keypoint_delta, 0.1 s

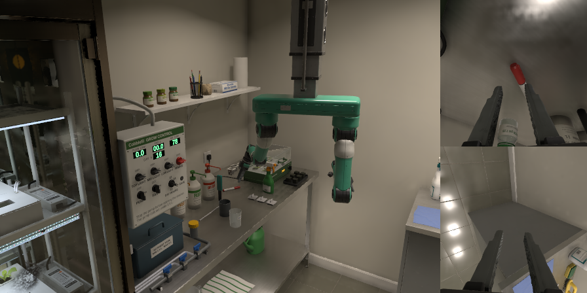R 759 847 1829, 46 84 29, 62 -54 57, 33. L 109 898 2210, -39 92 5, 13 11 -99, 35. Base. Camera 1869, -1 28 96, 100 3 0

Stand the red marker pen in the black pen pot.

L504539499500499500500499500 B500500500
